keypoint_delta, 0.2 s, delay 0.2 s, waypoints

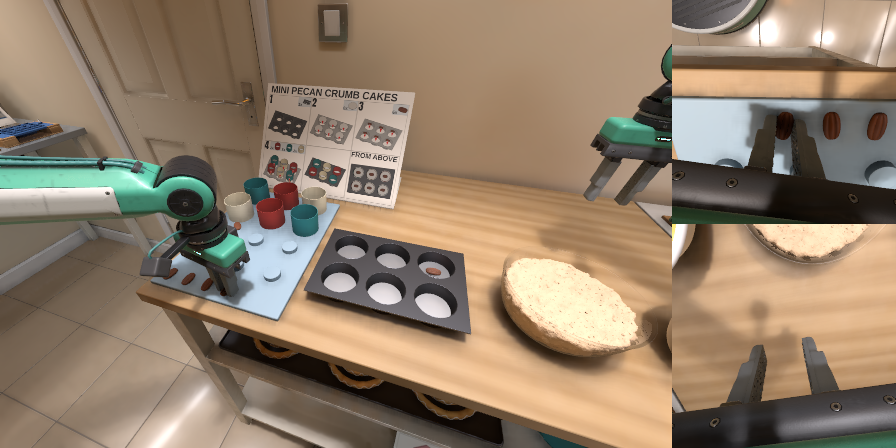R 472 242 390, 0 100 0, -95 0 30, 36. L -203 391 313, 0 100 -1, -89 0 45, 16. Base. Head -1 38. Camera 1255, 0 62 79, 100 0 0

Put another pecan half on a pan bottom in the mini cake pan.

R500500500 L529473497507500502495500500 B500500500
